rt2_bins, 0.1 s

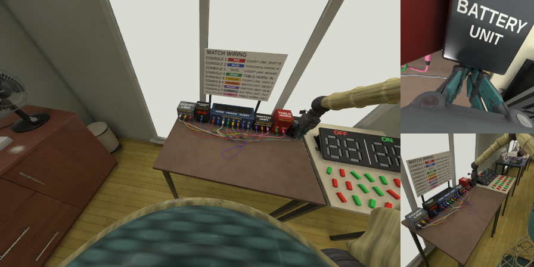R 741 -592 54, -1 1 -100, -16 -99 0, 10. Base. Camera 129 4 697, 67 4 -74, 6 -100 0

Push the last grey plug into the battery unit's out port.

0 128 128 128 128 128 128 255 128 128 128
